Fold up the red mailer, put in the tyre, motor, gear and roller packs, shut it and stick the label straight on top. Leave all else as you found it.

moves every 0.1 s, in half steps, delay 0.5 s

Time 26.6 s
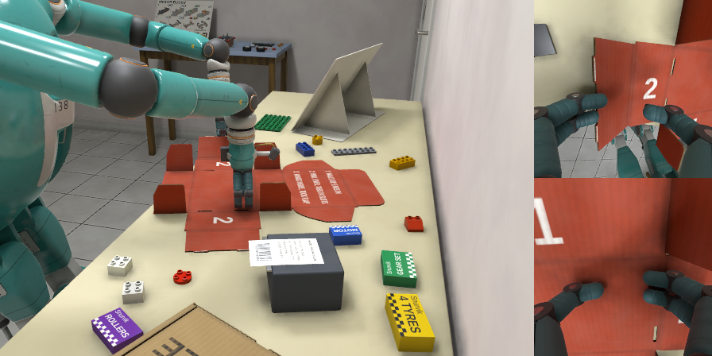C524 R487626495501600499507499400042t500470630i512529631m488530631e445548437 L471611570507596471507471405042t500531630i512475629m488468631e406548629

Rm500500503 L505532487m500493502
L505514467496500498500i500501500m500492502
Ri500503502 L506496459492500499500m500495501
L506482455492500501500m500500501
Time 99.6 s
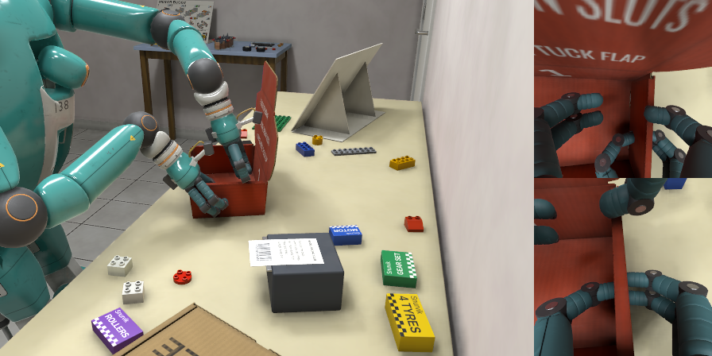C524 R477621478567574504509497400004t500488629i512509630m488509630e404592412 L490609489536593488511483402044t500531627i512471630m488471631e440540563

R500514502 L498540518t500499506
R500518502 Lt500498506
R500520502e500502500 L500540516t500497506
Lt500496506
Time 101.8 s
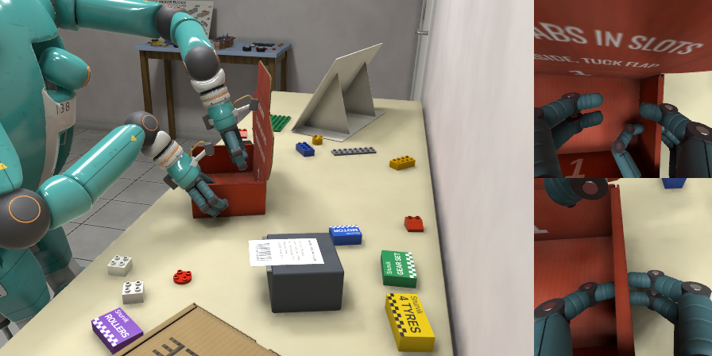C524 R477621478567574504509497400010t500485629i512512629m488512629e404592411 L486601499536593491512485402040t500527632i512471630m488471631e440534577

L483500554
L494504519
hold
R500504500
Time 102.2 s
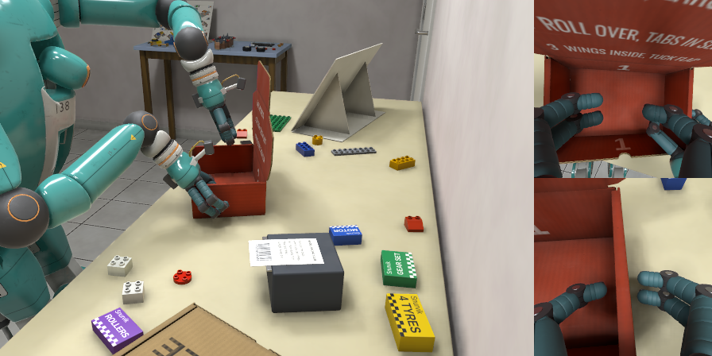C524 R477621478567574504509497400040t500471630i512527631m488527630e404592411 L479596518536593491512486402043t500531630i512471630m488471631e435531596

hold
hold
L500506500
hold
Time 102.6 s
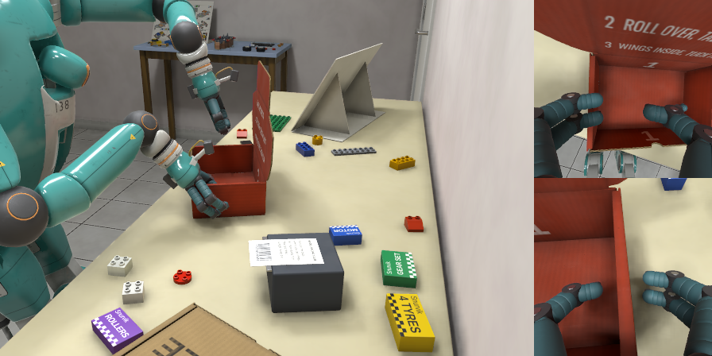C524 R477621478567574504509497400043t500469630i512529631m488529630e404591411 L476596528536593491512486402043t500531630i512471630m488471631e432529603

L500506500
hold
hold
hold
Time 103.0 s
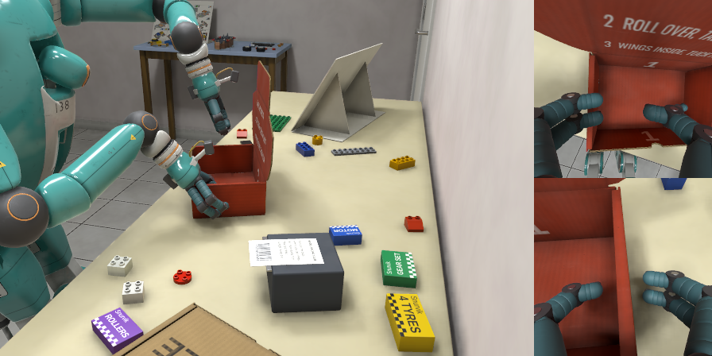C524 R477621478567574504509497400043t500469630i512529631m488529630e404591411 L476596528536593491512486402043t500531630i512471630m488471631e432529603

R494464503502498518500 L496512502507500511500
R490426503501496534500e559464508 L492520503512500521500
R492406501500494542500e578450519 L492522501514500525500
R494414497498496542500e575452529 L492526503517500527500
R496444498497498528500 L490524503517500527500
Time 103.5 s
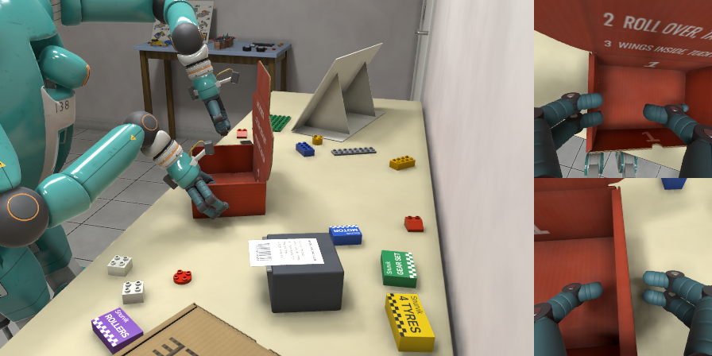C524 R477621478567574504509497400043t500469630i512529631m488529630e404591411 L476596528536593491512486402043t500531630i512471630m488471631e432529603

R498480500 L490522503514500525500
L490522503514500525500
R500500500 L492522501514500525500
L496514500510500515500
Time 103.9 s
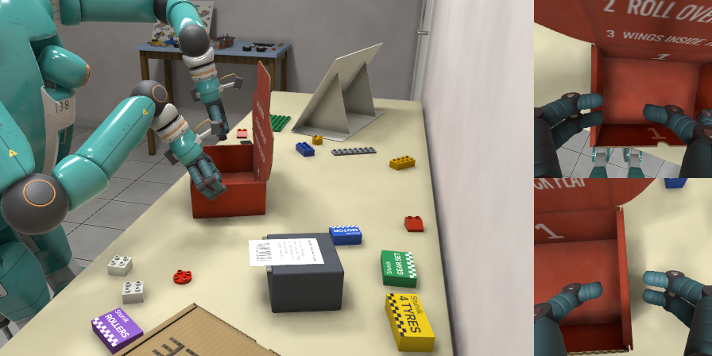C524 R476606478548587506512500401043t500469630i512529631m488529630e418583415 L474600528522598500513497401043t500531630i512471630m488471631e435530596

L498506500
hold
hold
hold
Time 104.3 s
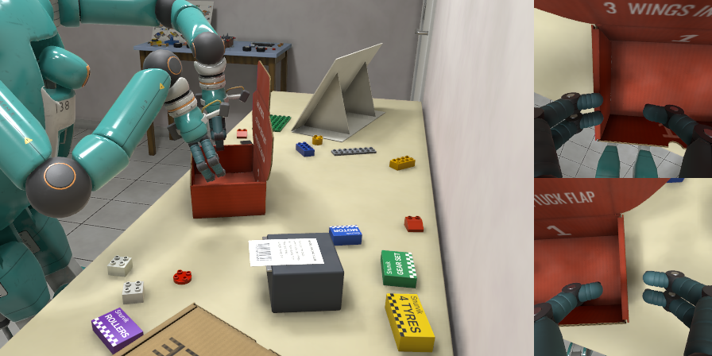C524 R475601478541591504512499401043t500469630i512529631m488529630e421581417 L471605529501599512512512401043t500531630i512471630m488471631e438532587

hold
L500500500
R500500498
hold
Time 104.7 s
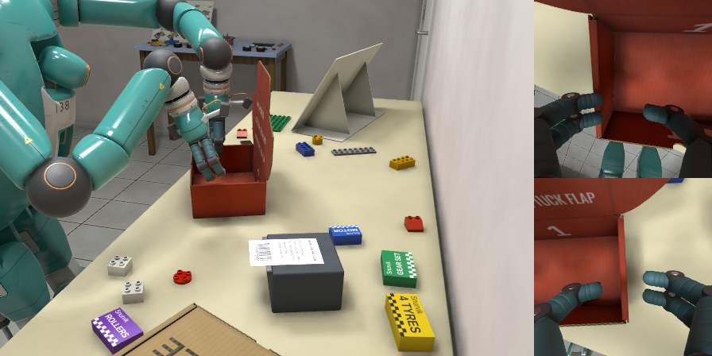C524 R475601478541591504512499401043t500469630i512529631m488529630e421581417 L471606529499599514512514402043t500531630i512471630m488471631e438532586

hold
L500500500
hold
L500506500
L500518500500498500500
L498526500
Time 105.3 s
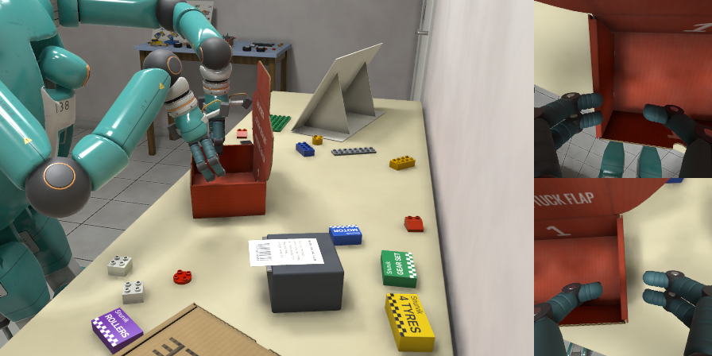C524 R475601478541591504512499401043t500469630i512529631m488529630e421581416 L471606529499599514512514402043t500531630i512471630m488471631e438532586

L498522500
L500518498
L500522498
L500522500i500499502
L500520502m500498502
Lm500498503
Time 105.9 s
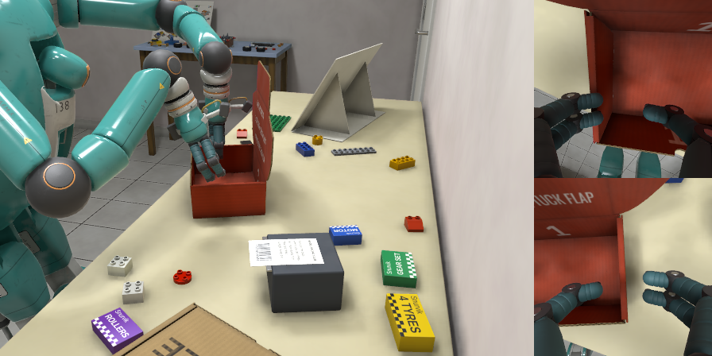C524 R475601478541591504512499401043t500469630i512529631m488529630e421581416 L471609529499599514513514402043t500531630i512471630m488471630e438534585

Li500498503
hold
L500520504
L500524502i500498504m500498504
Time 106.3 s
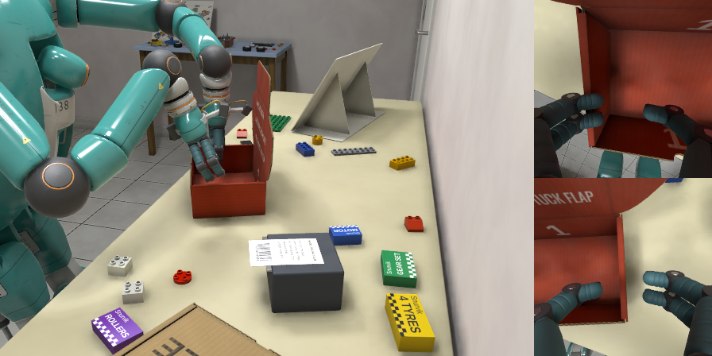C524 R475601478541591505512499401043t500469630i512529631m488529630e420581416 L471610528499599515513515402042t500531630i512471629m488472629e439534584

L500528500
L498530502
hold
Rt500501499 L500512504
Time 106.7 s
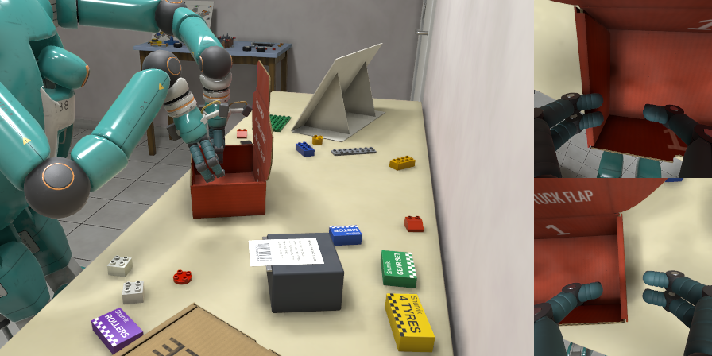C524 R475601478540591505512499401043t500469630i512529631m488529630e420581416 L471610528499599515513515402043t500531630i512471629m488471629e439535583

L501496506
Rt500502499 L499476510i500499500m500499500
L499454510i500499499
Rt500503499 L498444504i500500498m500499499
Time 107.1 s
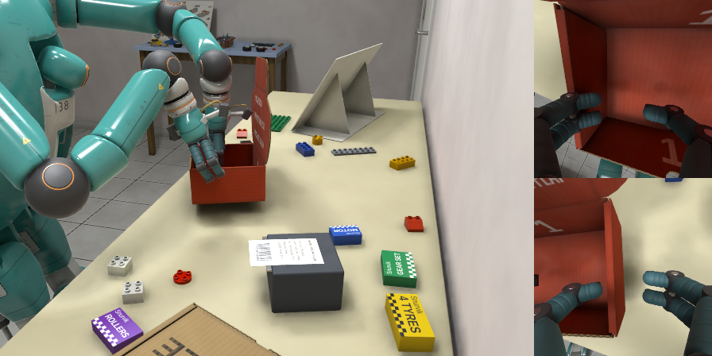C524 R475601478540591505512500401044t500468630i512529631m488529630e421581416 L471613527498599516513516402044t500531630i512469632m488469632e439536582

Rt500501500 L500456500i500501498m500501498
L500482500
Rt500499500
hold
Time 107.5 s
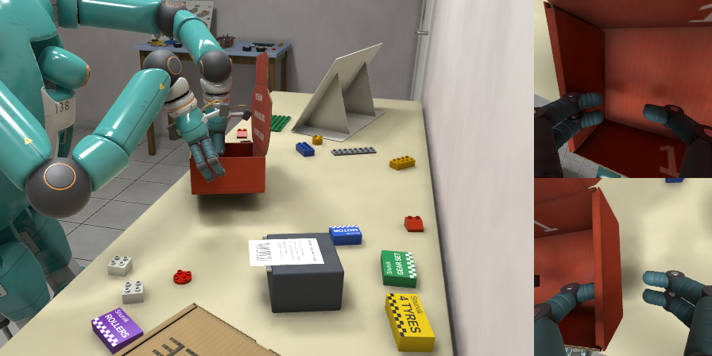C524 R475601478541591504512499401044t500469629i512529631m488529630e421581416 L471610529498599514513515402044t500531630i512470633m488470633e439534585

hold
R504490457497470508500 L486486521498498500500
R510480415493440515500 L472474545496498500500
R512472394494426517500 L465466556496496500500
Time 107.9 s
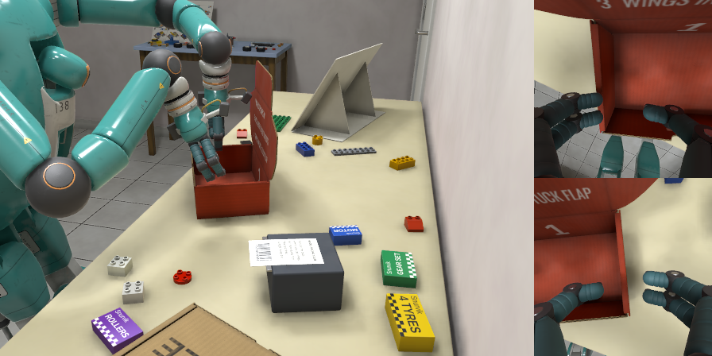C524 R475601478541591504512499401042t500470629i512529631m488529630e421581416 L471603529499599514513514402043t500531630i512471631m488471631e438530586

R510474399492426517500 L463470554496496500500
R512474398487426515500 L465470556496496500500
R514476400485426513500 L465472556496496500500
R518482400483424512500e500424454 L461476556496496500500
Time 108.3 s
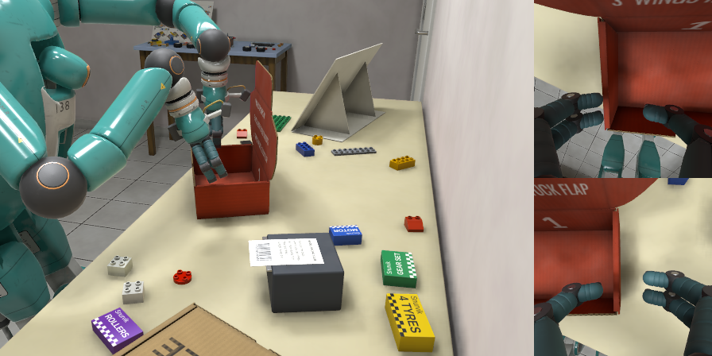C524 R476599469534593510533498406043t500469629i512529630m488529630e419577407 L468600534499599512514512402043t500531630i512471631m488471631e437528592

R525488401481424508500e504424463 L461478556496496500500
R531496403480426504500e506442479 L461480556496496500500
R535502406480428502500 L459484556496496500500
R537500406480428500500 L459484556496496500500
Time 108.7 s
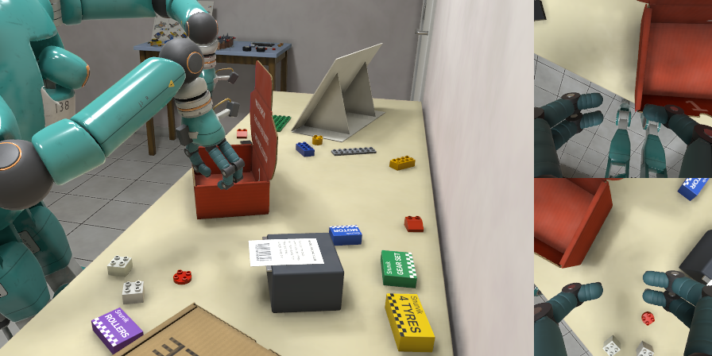C524 R478593445513598516582499443043t500469629i512529630m488529630e416563393 L460592547499600509517509402043t500531630i512471631m488471631e430524607

R537502406478426500500 L459486556496498500500
R537502406480426496500 L459484556496498498500
R537502406481426494500 L459484556496496500500
R537502404481426490500 L459484556494496501500
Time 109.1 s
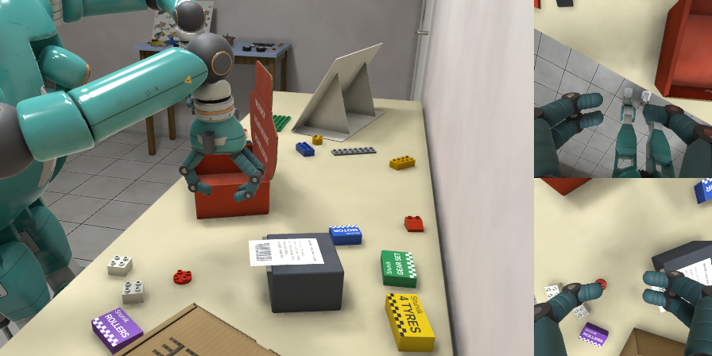C524 R484592426504600508599497487043t500469629i512529630m488529630e418550387 L452588557500600506520506402043t500531630i512471631m488471631e419520620

R537502404483426488500 L461486554496496500500
R535502404485426485500 L475492533
R535504404487426485500
R537504404487426485500 L500502500500500500500
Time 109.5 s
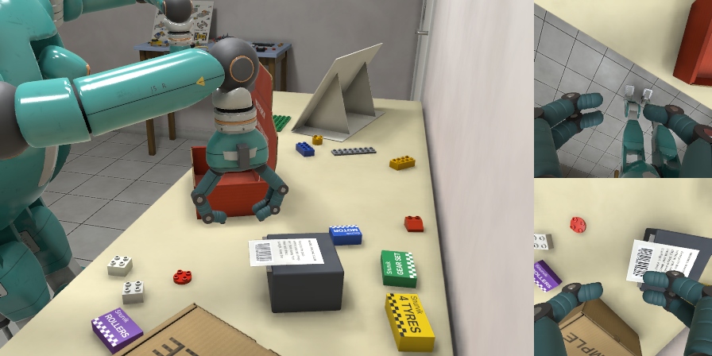C524 R492592405505600496591497541043t500469629i512529630m488529630e418544386 L443585569500600502522502403043t500531630i512471631m488471631e405516632

R534502410487432485500 L502500500
R519500444491456489500
R506500481
hold
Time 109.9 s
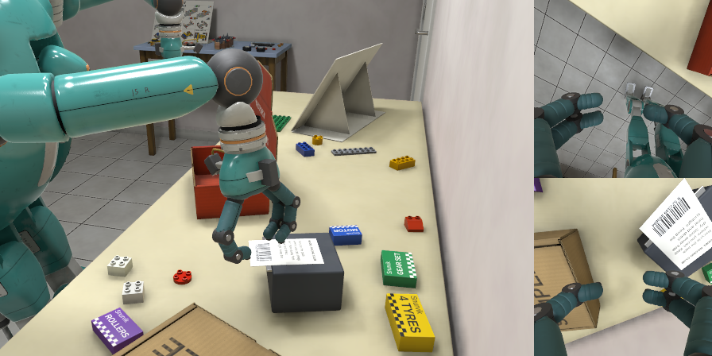C524 R500592384519598491556497583043t500469629i512529630m488529630e415541383 L437583577500600500524500403043t500531630i512471631m488471631e395513637

R500500502498500500500
Rt500500501m500500501
Rt500495506i500505506m500505506
Rt500484514i500519514m500519514
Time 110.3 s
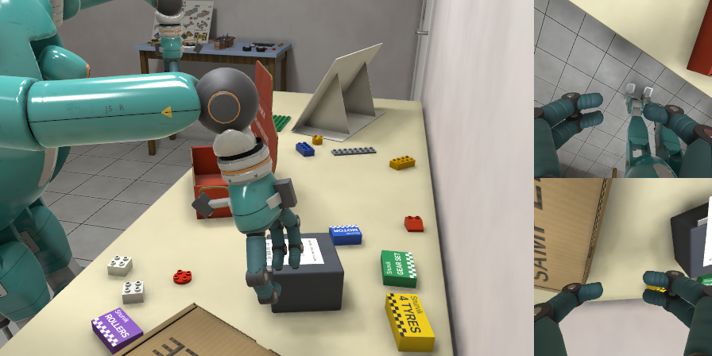C524 R505593372528596494526499596043t500469629i512529630m488529630e414540382 L438583577501600500524500403043t500531630i512471631m488471631e395513637

Rt500471516i500535516m500534515
Rt500465511i500538510m500538510
hold
Rt500484500
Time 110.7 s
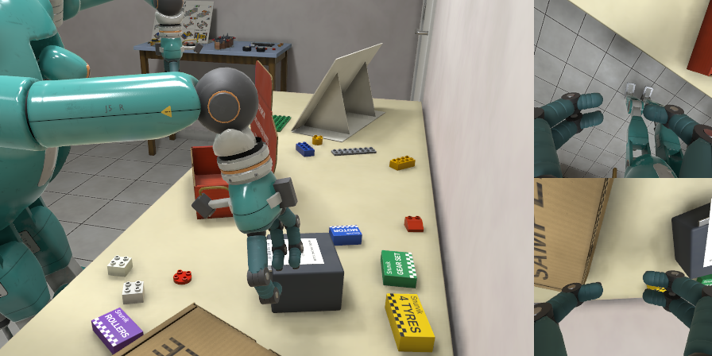C524 R505593372528596493526500597045t500468631i512530632m488530632e414540382 L438583577500600500524500403043t500531630i512471631m488471631e395513637

Rt500492499i500504500m500504500
Ri500501500m500501500
hold
Lt500505505i500495505m500495505
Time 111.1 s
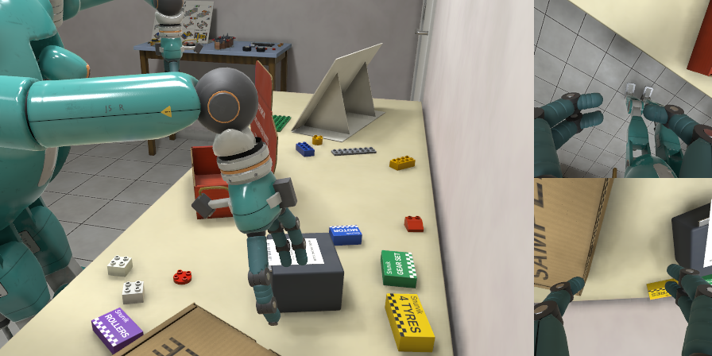C524 R505593372528596493526500597120t500433647i512570647m488570647e414540382 L438583577500600500524500403043t500531630i512471631m488471631e395513637

Lt500514513i500481514m500481514
Lt500534516i500466516m500465516
Lt500534512i500462510m500462510
Lt500530503i500474503m500474503
hold
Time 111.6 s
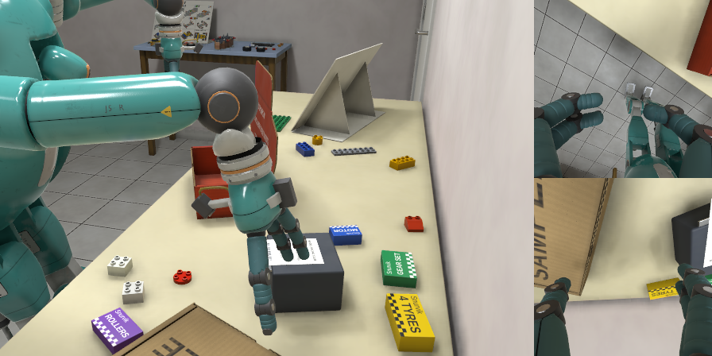C524 R505593372528596493526500597126t500425646i512574647m488574647e414540382 L438583577500600500524500403043t500531630i512470631m488471631e395513637

Li500496500m500496500
hold
hold
B504495507
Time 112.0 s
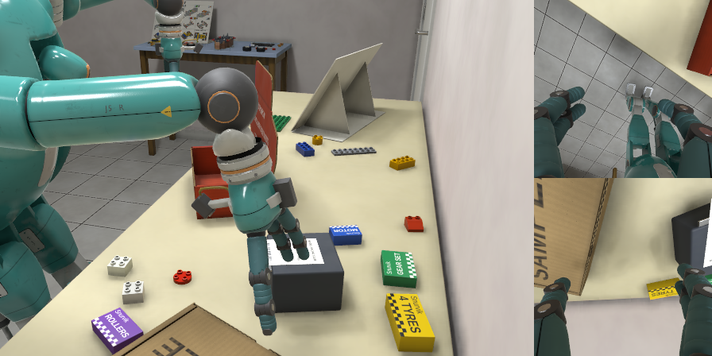C524 R505593372528596493526500597126t500425646i512574647m488574647e414540382 L438583577500600500524500403114t500564647i512433647m488433647e395513637

B511488519
B518480531
B524474540
B527471545
B527471546
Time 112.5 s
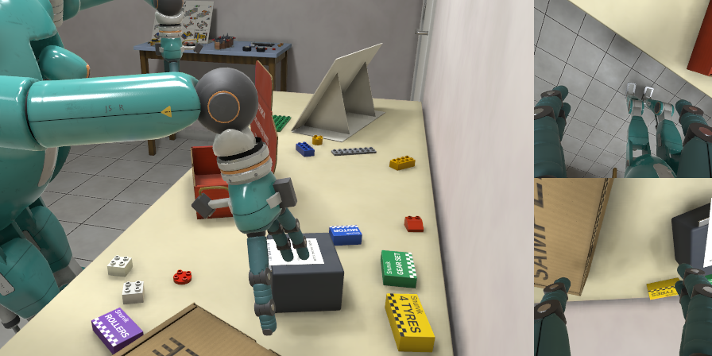C524 R505592373528596493526500597126t500425646i512574647m488574647e415540381 L437583577501600500525500403126t500575645i512426647m488426647e395513637

B524474541
B519480532
R498498502 B512487521
hold
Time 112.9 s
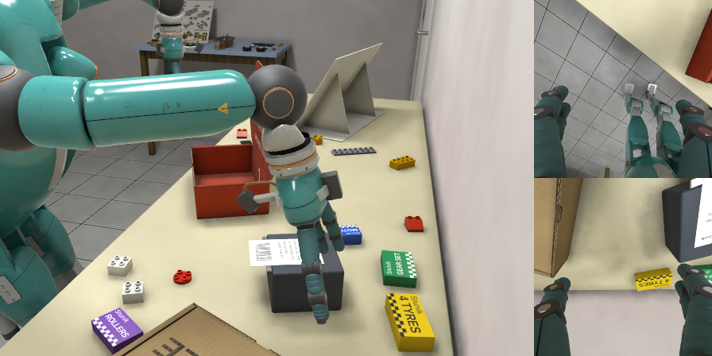C524 R526593379529596496516500599126t500425646i512574647m488574647e439540380 L439583576500600500533500406126t500575645i512426647m488426647e390513631

hold
hold
hold
hold
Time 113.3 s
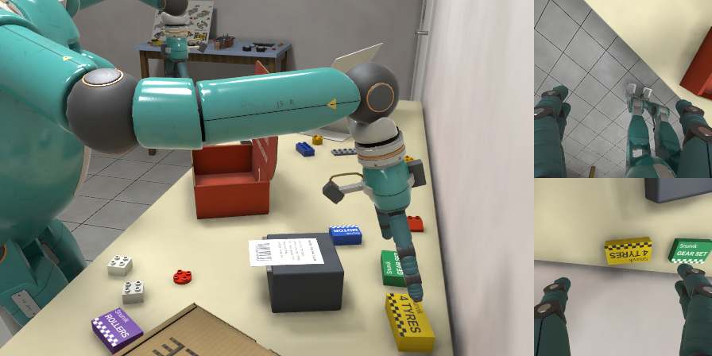C524 R550593390529596499505500600126t500425646i512574647m488574647e460540380 L442583576500600500544500410126t500575645i512426647m488426647e387513626

hold
hold
R500504500t500501500i500499500m500499500
R502538500t500505500i500495500m500495500
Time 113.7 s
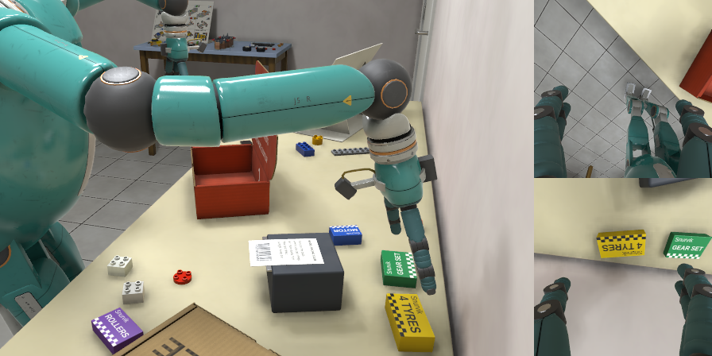C524 R551592391529596499505500600126t500425646i512574647m488574647e460540381 L441583576501600500544500410126t500575645i512426647m488426647e387513626

R506574499500498500500
R508590499500496500500t500504500i500496500m500496500
R508586499t500501500i500501500m500501500
R502572500t500506502i500495501m500496501
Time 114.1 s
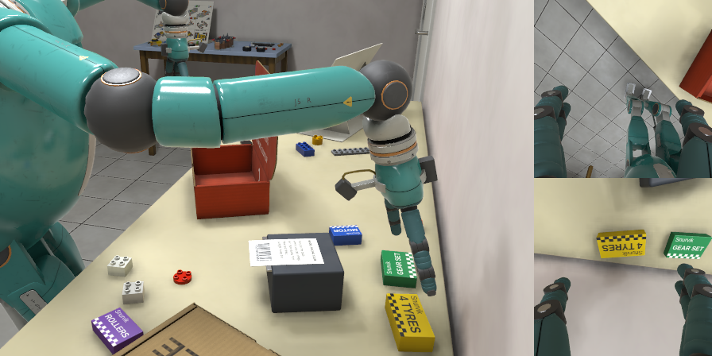C524 R551593391529596499505500600126t500425646i512574647m488574647e460541381 L441583576500600500544500410126t500575645i512426647m488426647e387513626

R500554500t500502500i500498500m500498500
R500544498t500505501i500495501m500495501
R500540500t500499498i500501499m500500499
R500524500t500504501i500497501m500497501
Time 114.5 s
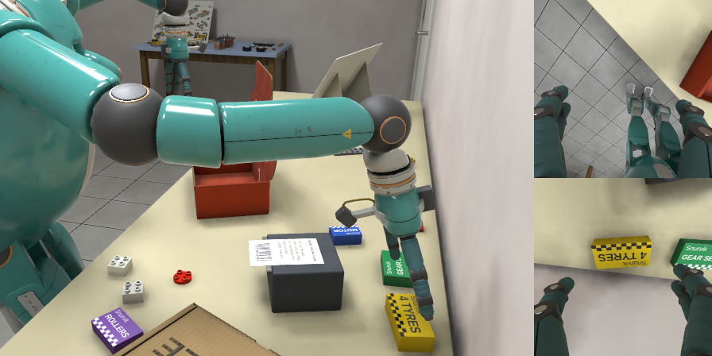C524 R552608391529596500503499600121t500430646i512568647m488569647e461548384 L441583576500600500544500410126t500575645i512426647m488426647e387513626

R500508500t500497499i500502499m500502499
Rt500498499
Rm500502499
hold
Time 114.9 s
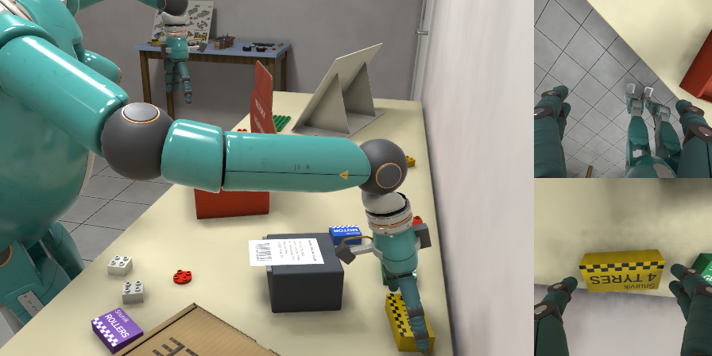C524 R553620390529596500503499600115t500434647i512565648m488566648e462553387 L441583576500600500544500410126t500575645i512426647m488426647e387513626

R500500500
hold
hold
R500498502
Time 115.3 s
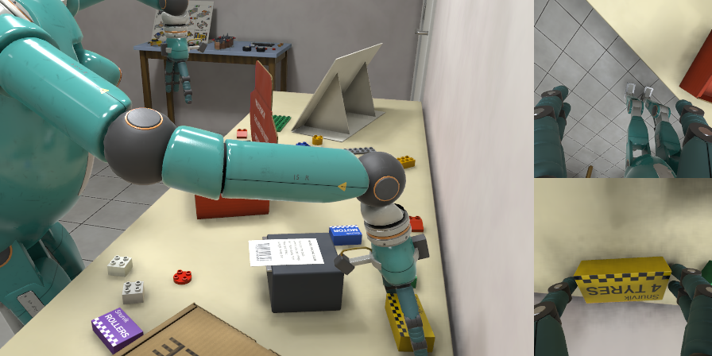C524 R553622390529596500503500600117t500433646i512567647m488567647e462554387 L441583576500600500544500410126t500575645i512426647m488426647e387513626

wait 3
Rt500506500i500495500m500495500
hold
Ri500495500
Rt500502500i500495500m500496500
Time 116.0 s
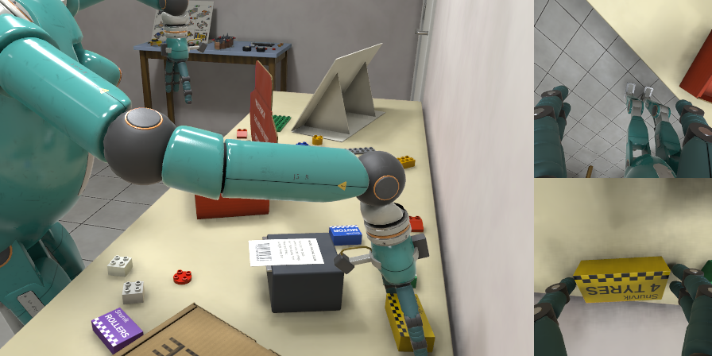C524 R553621391529596500503500600118t500432645i512567647m488567647e462554387 L441583576500600500544500410126t500575645i512426647m488426647e387513626

Rt500501500i500495500m500496500
Rt500502500i500495500m500496500
Rt500503500i500495500m500496500
Rt500503500i500495500m500495500
Rt500503500i500495500
Rt500503500i500495500m500495500
Rt500502500i500499500m500495500
Rt500499500m500495500
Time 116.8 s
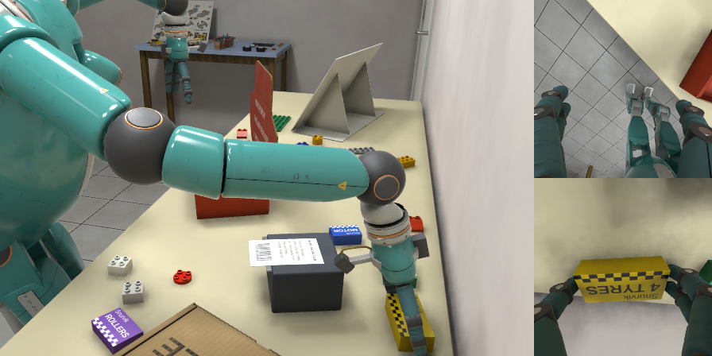C524 R553621391529596500503500600102t500439645i512557647m488558647e462554387 L441583576500600500544500410126t500575645i512426647m488426647e387513626

Rt500503500i500498500m500499500
Rt500507501i500495500m500497500
Rt500512501i500492500m500494500
Rt500510501m500494501
Rt500511501i500491501m500492501
Rm500492501
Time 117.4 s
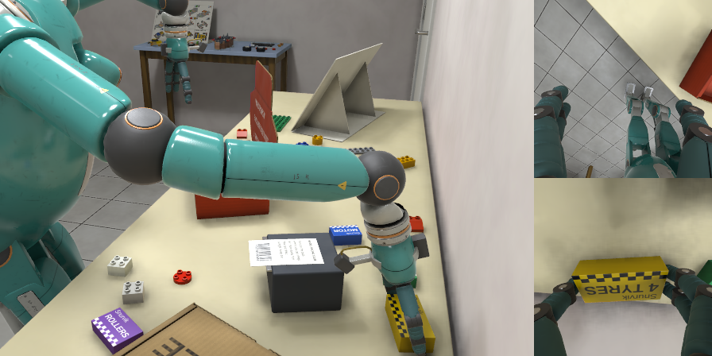C524 R553621391529596499503500600093t500443645i512553646m488553646e462554387 L441583576500600500544500410126t500575645i512426647m488426647e387513626

hold
Rm500492500
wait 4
R500478498
R500436498
R496404502
R489396509
R472410521500498500500
R451430537500496500500
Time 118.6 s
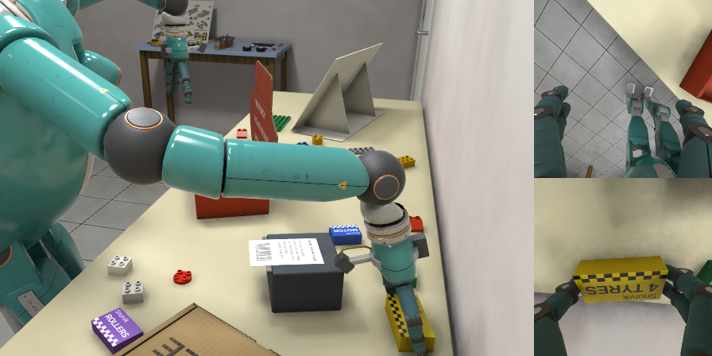C524 R552620391529596499503500600092t500443646i512552647m488552647e462553387 L441583576500600500544500410126t500575645i512426647m488426647e387513626

R433456551500496500500e461468452
R421474560500496500500e460470456
R418488564500496502500
R420494564500496502500
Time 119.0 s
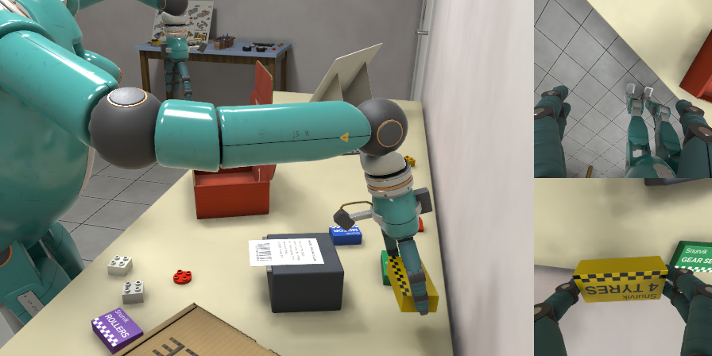C524 R550599393530595499502500600092t500443646i512552647m488552647e459544380 L441583576500600500544500410126t500575645i512426647m488426647e387513626

R420500568502496502500
R424500568502496500500
R424502568502496500500
R422504568500494502500
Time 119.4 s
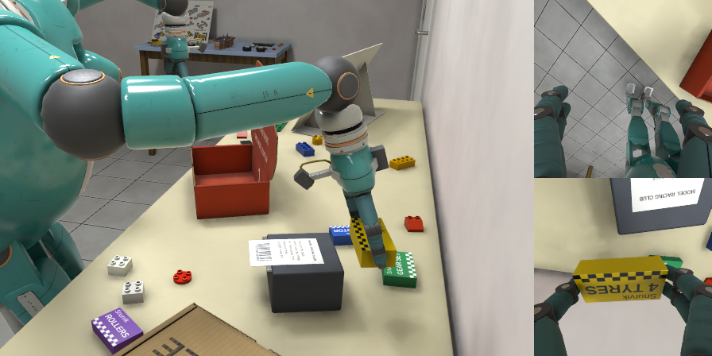C524 R534592405530595499500501600092t500443646i512552647m488552647e450538371 L441583576500600500544500410126t500575645i512426647m488426647e387513626

R422504568
R425504572502496502500
R431504577502496500500
R442504582500496500500
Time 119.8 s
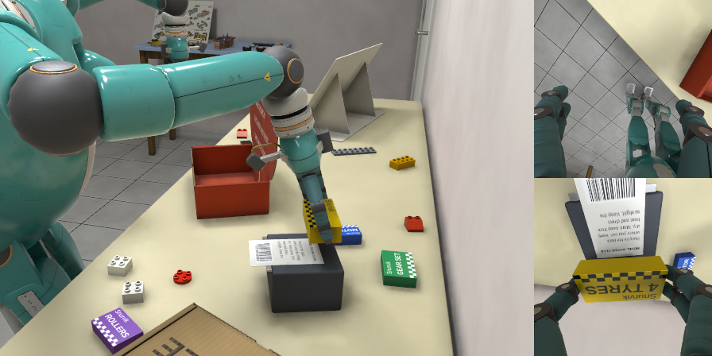C524 R515593421530595501496500600092t500443646i512552647m488552647e446536367 L441583576500600500544500410126t500575645i512426647m488426647e387513626

R457502591500494502500
R469504597
R480506602500496502500
R484506604500496500500
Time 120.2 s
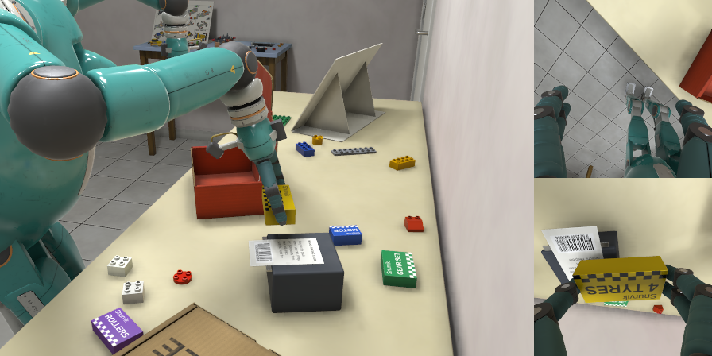C524 R499594437530595502493500600092t500443646i512552647m488552647e448539369 L441583576500600500544500410126t500575645i512426647m488426647e387513626

R488504602500496500500
R488504602502494500500e551516591
R488506604e547500592
R488506602500496500500e540500597
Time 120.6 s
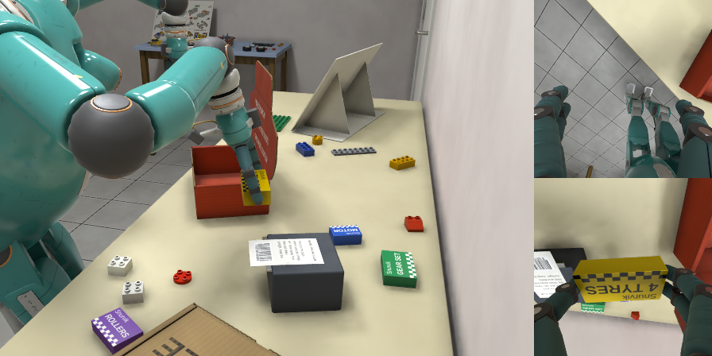C524 R493595459529596503490500599092t500443646i512552647m488552647e459550383 L441583576500600500544500410126t500575645i512426647m488426647e387513626

R488502602500496500500e536488597
R486506602500494500500e530490598
R488506602e520498599
R486506604502496500500
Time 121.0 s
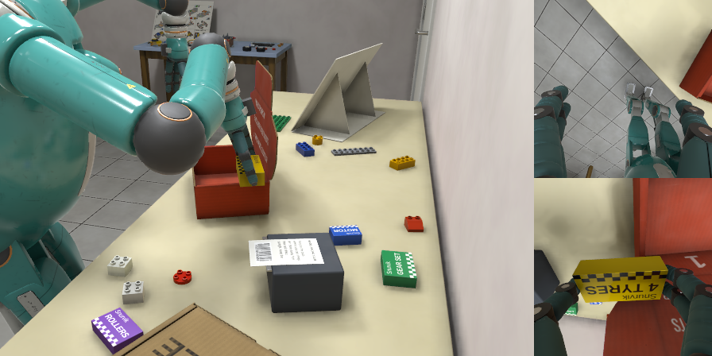C524 R491596478529596504487500599092t500443646i512552647m488552647e471555403 L441583576500600500544500410126t500575645i512426647m488426647e387513626

R490502579502496500500
R494502537
hold
hold
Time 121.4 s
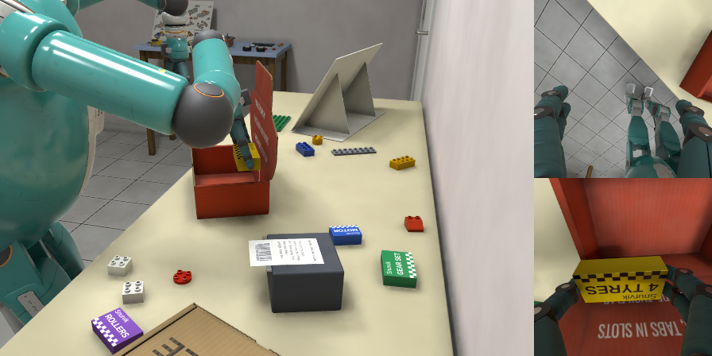C524 R488597503529596504484501599092t500443646i512552647m488552647e477553425 L441583576500600500544500410126t500575645i512426647m488426647e387513626

hold
hold
R502526496
R501552492500502500500
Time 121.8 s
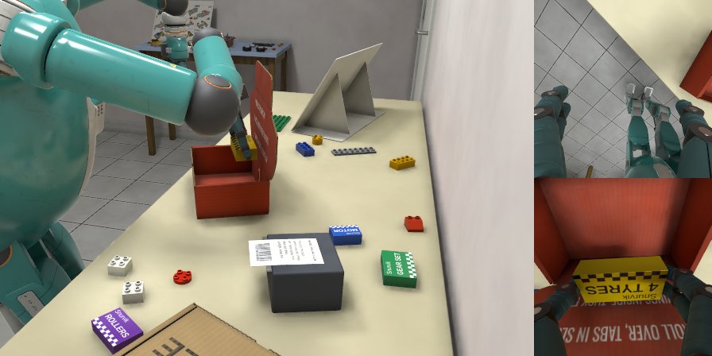C524 R487597511529596505482500598092t500443646i512552647m488552647e477554435 L441583576500600500544500410126t500575645i512426647m488426647e387513626

R501566492
R500564496
R500564498
R500560500
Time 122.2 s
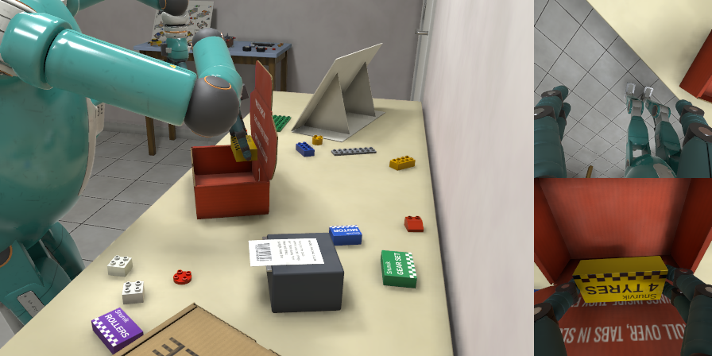C524 R487599510529595506482500598092t500443646i512552647m488552647e477555434 L441583576500600500544500410126t500575645i512426647m488426647e387513626

R500546500
R500530500
R498514500
hold
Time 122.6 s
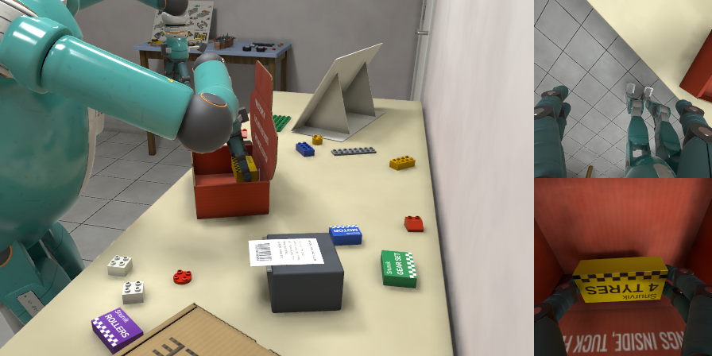C524 R487613509529596505483500599092t500443646i512552647m488552647e474562432 L441583576500600500544500410126t500575645i512426647m488426647e387513626

hold
hold
Rt500505500i500496500m500496500
Rt500501500i500500501m500500501
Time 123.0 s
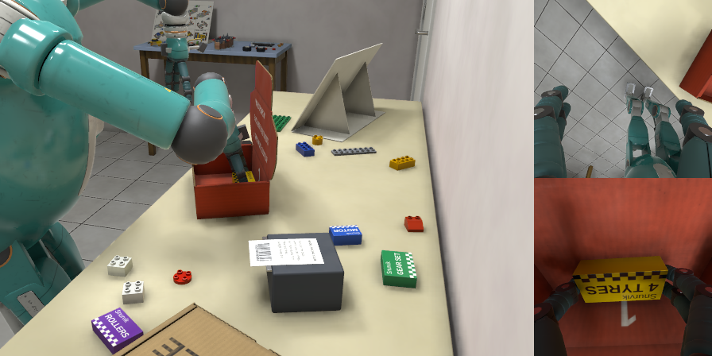C524 R487621509529596505483500599092t500443646i512552647m488552647e473565432 L441583576500600500544500410126t500575645i512426647m488426647e387513626

Rt500498500i500502500m500502500
Rt500497500i500503500m500503500
Rt500496500i500503500m500503500
Rt500495500i500506500m500506500
Rt500498500
